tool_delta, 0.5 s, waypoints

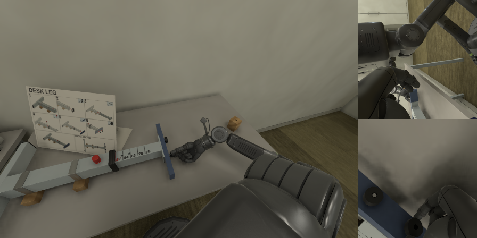R -9 520 305, -95 -1 -32, -6 99 12, 13, tips 15 28 124, 16 67 126, 7 45 63, -10 42 56, -22 42 51. L -434 405 -158, 16 66 74, -98 -1 22, 81, tips 15 2 124, 23 -94 125, 6 -95 125, -10 -41 66, -22 -40 59. Base. Head -37 42. Camera 579, 2 70 71, 100 -3 0

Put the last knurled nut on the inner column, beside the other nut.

R500501505500500500487t501510498i502487497m500500500r500500500l501499501 L500500500500500500501t500501500i500499500m500499500r500500500l500500499 B500500500
